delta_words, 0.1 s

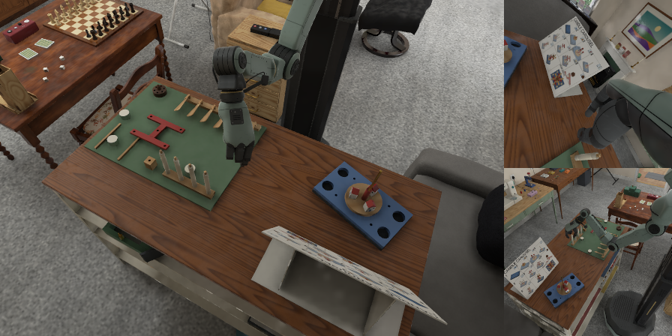R -16 748 561, -6 100 -4, 20 -3 -98, 15, tips 19 32 149, 20 80 150, 8 52 90, -13 49 79. Base. Camera 1851, 2 82 57, 100 -2 0

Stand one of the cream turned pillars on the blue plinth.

R left 51 down 11 away 5 tipright 1 close 1t500500500i500500500m500500500r500500499 B500500500
